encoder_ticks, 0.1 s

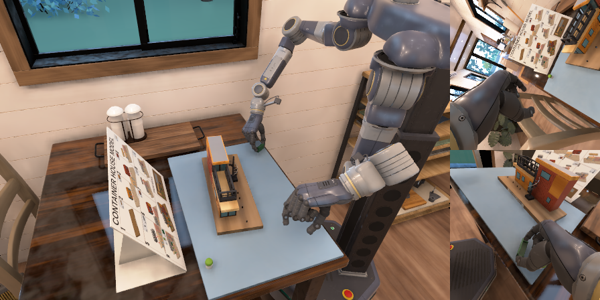R joints 54 75 -137 86 -31 24 113, 365 -142 33, -32 23 -92, 59 81 0, 23, tips 15 20 124, 16 73 125, 6 44 64, -10 41 57, -22 41 52. L joints 78 3 1 130 49 -100 -66, 285 440 245, 26 30 -92, -96 12 -23, 27, tips 15 -18 124, 15 -75 125, 6 -44 74, -10 -40 66, -22 -39 59. Torso joints 638. Base. Camera 413 890 787, 8 -79 -61, -99 -10 1
2660,2904,485,3026,1690,2320,3335,23,15,20,124,16,73,125,6,44,64,-10,41,57,-22,41,52,2930,2082,2059,3529,2603,910,1295,27,15,-18,124,15,-75,125,6,-44,74,-10,-40,66,-22,-39,59,638,0,0,2048

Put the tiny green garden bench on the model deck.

2667,2927,493,3052,1675,2322,3362,8,16,28,123,16,64,124,6,45,62,-10,41,57,-22,42,51,2931,2081,2059,3528,2603,911,1294,27,14,-18,124,16,-76,125,6,-43,74,-10,-40,66,-21,-39,60,638,0,0,2048
